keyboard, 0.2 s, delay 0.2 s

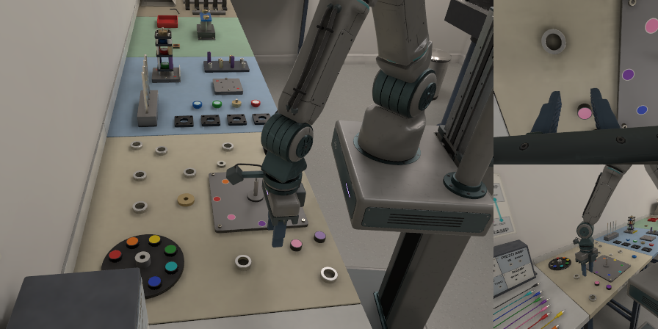R 85 581 585, 0 100 0, -14 0 99, 37. Base. Camera 1490, 3 58 81, 100 -5 0

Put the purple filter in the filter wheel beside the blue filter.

> d35 f6 w16
